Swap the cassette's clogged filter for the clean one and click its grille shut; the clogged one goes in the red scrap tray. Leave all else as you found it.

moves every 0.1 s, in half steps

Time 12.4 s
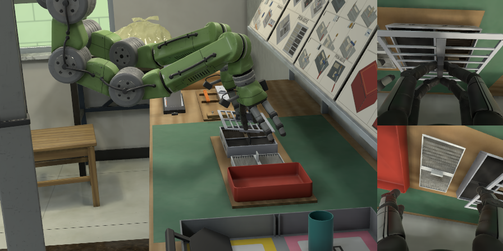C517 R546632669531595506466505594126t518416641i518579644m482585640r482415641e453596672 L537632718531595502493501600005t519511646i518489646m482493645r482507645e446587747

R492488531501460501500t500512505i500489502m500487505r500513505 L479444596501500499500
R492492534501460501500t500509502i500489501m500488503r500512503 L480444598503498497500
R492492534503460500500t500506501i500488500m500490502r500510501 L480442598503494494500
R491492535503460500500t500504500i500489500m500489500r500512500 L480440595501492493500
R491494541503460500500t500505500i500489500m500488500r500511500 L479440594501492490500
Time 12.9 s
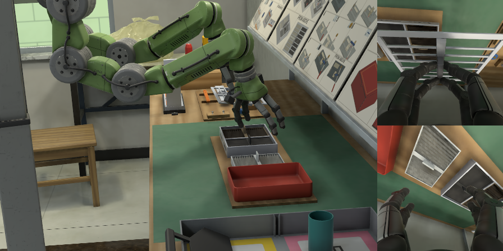C517 R544629678526595517435504576113t518431647i518560647m482567647r482434647e455594672 L533617742534594503491500600005t519511646i518489646m482493645r482507645e442589757

R489494548501460501500t500509500i500489500m500489500r500511500 L479440594503492489500
R487496557501462501500t500510500i500489500m500488500r500511500 L480444589503492489500
R485496564503462500500t500510500i500489500m500488500r500511500 L484448579504492490500
R485498569504460501500t500509500i500488500m500488500r500511500 L487462560503494494500
R484500574504460501500t500509500i500488500m500488500r500512500 L491476538501496496500
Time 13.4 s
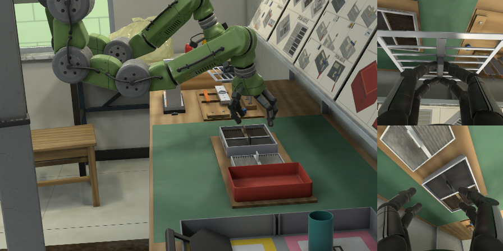C517 R542629694516595528411502546080t518446647i518542647m482546647r482453647e458592675 L530603764543590507485500599005t519511646i518489646m482493645r482507645e438589765

R484502577501460501500t500509500i500488500m500488500r500512500 L493488518
R484502577503460500500t500509500i500488500m500488500r500512500 L497494506501498499500
R485500578503460500500t500510500i500488500m500488500r500512500
R484502577503460500500t500509500i500489500m500488500r500512500
R484506577503462500500t500511500i500494500m500488500r500512500
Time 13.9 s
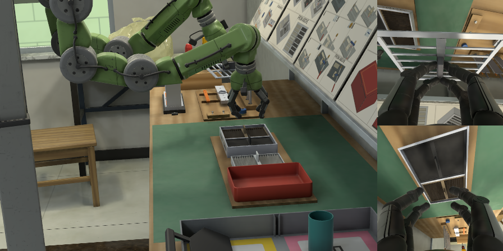C517 R539630714504594533401500511047t518461647i518524647m482529647r482471647e462589682 L529601767544589508483500599005t519511646i518489646m482492645r482508645e438588766

R485514575501466501500t500512500i500496500m500495500r500506500
R487528565501476501500t500513500m500495500r500505500 Lt500476486i500535477m500527484r500473484
R489540554503488500500m500499500r500501500
R493540535501496499500t500506498i500489497m500488497r500512497
R496528521t500503500i500499500m500499500r500501500
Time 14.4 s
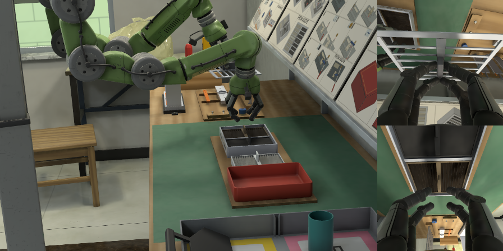C517 R537637729497594534400499493025t518477647i518519646m482520646r482481646e464590687 L529601767544589508483500599005t519511646i518489646m482492646r482508646e438589766

R496516510t500506498i500494498m500494498r500506498
Rt500502500i500505501m500504501r500496501
hold
Rt500499501
Rt500501501i500498501m500498501r500502501
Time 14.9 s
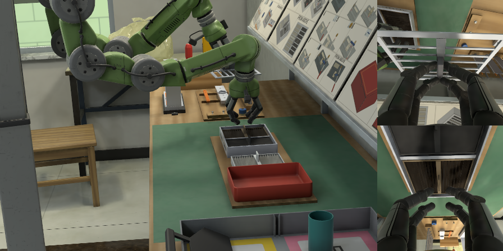C517 R536639730498594534400500493023t518480646i518519646m482519646r482481646e464591688 L529601767544589508483500599005t519511646i518489646m482492646r482508646e438589766

R499504499t500504500i500496500m500496500r500505500
R499512499t500505500i500495500m500495500
R500518500t500505500i500494500m500495500r500506500
R500520500t500504500i500495500m500495500r500505500
R500518500t500505500i500495500m500495500r500505500
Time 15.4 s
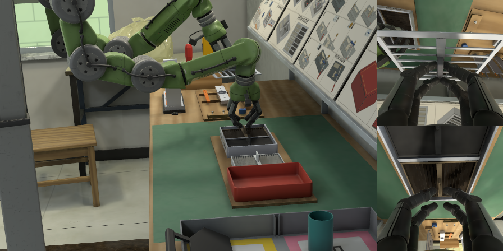C517 R537643730497594534400500493010t518486647i518513647m482513647r482488647e464592688 L529601767544589508483500599005t519511646i518489646m482492646r482508646e438589766

R499514499t500505500i500494500m500495500r500506500
R500508500t500505500i500495500m500495500r500505500
Rt500505500i500494500m500495500r500505500
Rt500501500i500497499m500498499r500502499
Rt500509495i500484492m500487493r500514493
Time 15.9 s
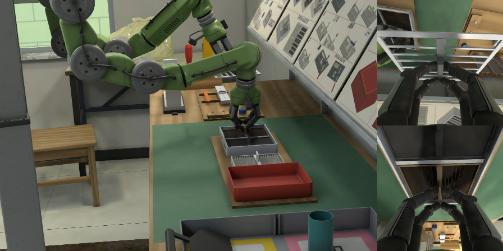C517 R537645730498594534400500493001t518492647i518509648m482508647r482493647e464592688 L529601767544589508483500599005t519511646i518489646m482492646r482508646e438589766

R497500500t500517490i500472483m500475485r500525484
R497496500t500523486i500466477m500468479r500532478
R497486500i500467478
R499472499
R497456497 L496498499
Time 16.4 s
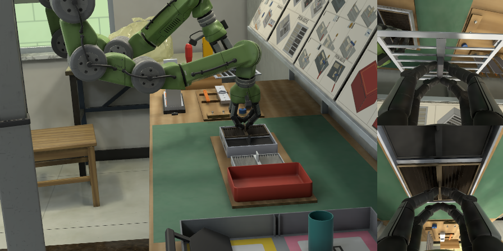C517 R537643730498594534400500493000t518493646i518507646m482505645r482496645e464592688 L529601767544589508483500599005t519511646i518489646m482492646r482508646e438589766

R498444490
R501440467501500499500
R505442438500500497500
R504456412500500497500
R507470398501500496500
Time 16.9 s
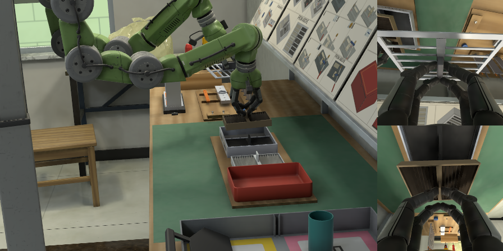C517 R538629719500594534400502494000t518493646i518507646m482505645r482496645e464588683 L529601767544589508483500599005t519511646i518489646m482492646r482508646e438589766

R506484391501500496500
R507490390500500494500
R508494388498500493500
R507496390
R508496391499500496500
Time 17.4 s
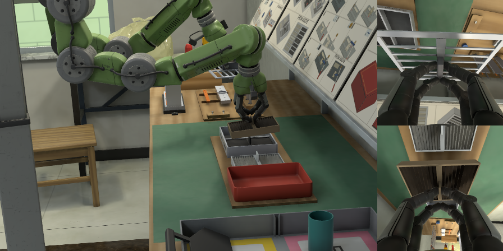C517 R540627690505594535400507494000t518493646i518507646m482505645r482496645e462587672 L529601766544589508483500599005t519511646i518489646m482492646r482508646e438589766

R508496391499500496500
R507498390
R507502390500500500500
R508506391500500503500
R508506391499500504500 Lr500474485
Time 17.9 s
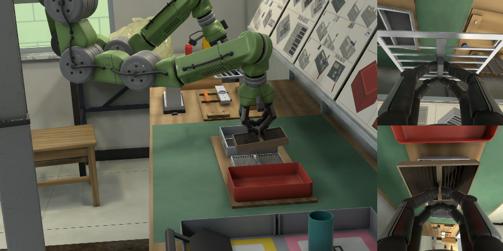C517 R542628662505593536401508494000t518493646i518507646m482505645r482496645e465583661 L529601766544589508483500599005t519511646i518489646m482492646r482508646e438589766

R508508391496500504500
R507508392497500503500
R507506401499500504500e533458449 Le503502500
R506504411e532460453
R502502435499500501500e524472464
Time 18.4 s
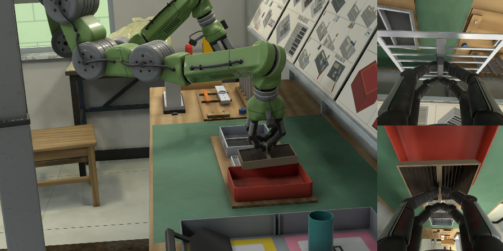C517 R543630635501593536400504493000t518493646i518507646m482505645r482496645e473574648 L529601766544589508483500599005t519511646i518489646m482492646r482508646e438589766

R499502460
R500498483497500500500
hold
hold
hold
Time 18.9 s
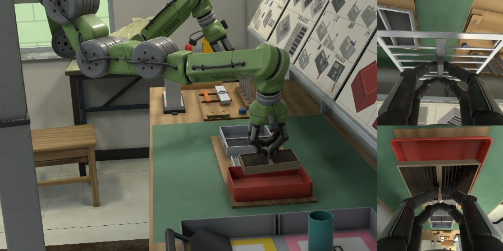C517 R544631630501594535400503493000t518493646i518507646m482505645r482496645e475572645 L529601766544589508483500599005t519511646i518489646m482492646r482508646e438589766

R497508500499500501500
R496522501497500503500
R497538503499500504500
R497548503499500504500 Lt500476485i500535476m500526485
R497546503
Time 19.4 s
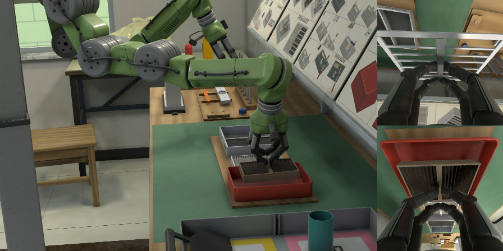C517 R544638630498594534400500493000t518493646i518507646m482505645r482496645e476574644 L529601766544589508483499599005t519511646i518489646m482492646r482508646e438589766

R496540501
R497528500
R497518500t500517491i500474485m500476486r500524486
R497508500t500506497i500491496m500491496r500509496
R497504503t500499500i500501500m500501500r500499500
